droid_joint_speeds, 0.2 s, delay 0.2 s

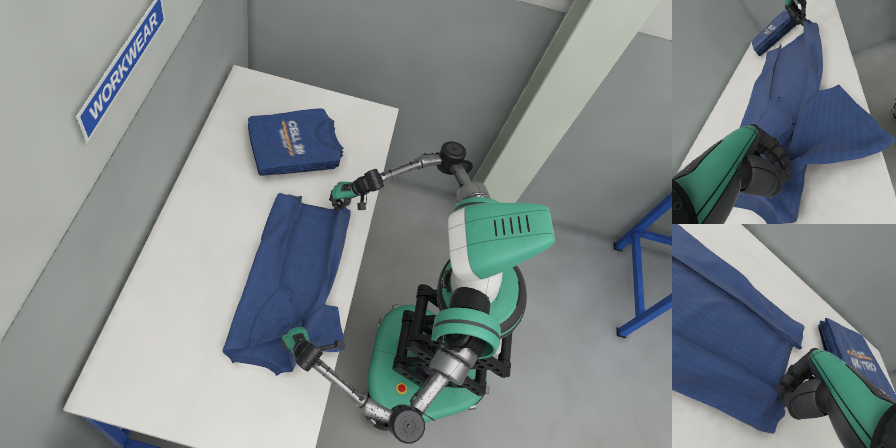R joints 74 68 -64 116 57 -72 48, 533 -258 880, -6 0 -100, 100 0 -6, 0, tips 11 49 121, 20 53 125, 2 55 125, -12 47 122, -28 49 109. L joints 54 64 -35 96 93 -75 -37, 528 302 881, -3 4 -100, -54 84 5, 0, tips 17 -46 121, 20 -60 126, 3 -56 125, -12 -52 122, -28 -54 109. Torso joints 191. Base. Camera 477 905 2623, 3 -53 -85, -96 -24 12

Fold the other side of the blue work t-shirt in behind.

[-0.01, -0.01, 0.00, -0.01, -0.01, 0.01, 0.00, 1.00, 0.000, 0.000, 0.000, 0.000, 0.000, 0.000, 0.000, 0.000, 0.000, 0.000, 0.000, 0.000, 0.000, 0.000, 0.000, 0.00, -0.01, -0.01, 0.00, -0.03, 0.01, 0.00, 1.00, 0.000, 0.000, 0.000, 0.000, 0.000, 0.000, 0.000, 0.000, 0.000, 0.000, 0.000, 0.000, 0.000, 0.000, 0.000, 0.000, 0.000, 0.000, 0.00]
